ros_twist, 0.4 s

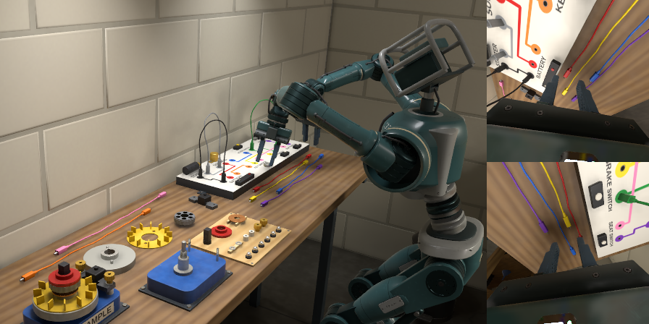R 450 -170 918, 4 -22 -98, 99 -14 7, 36. L 485 138 917, 11 28 -95, -96 -23 -18, 35. Base. Camera -251 1676 1523, 44 -83 -34, -87 -49 6

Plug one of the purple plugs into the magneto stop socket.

right_twist: {linear: {x: -0.078, y: 0.027, z: -0.021}, angular: {x: -0.60, y: 0.14, z: 0.13}}
right_gripper: {position: 0.036}
left_twist: {linear: {x: -0.105, y: 0.181, z: -0.025}, angular: {x: 0.58, y: 0.28, z: -0.30}}
left_gripper: {position: 0.035}
cmd_vel: {linear: {x: 0.000, y: 0.000}, angular: {z: 0.000}}
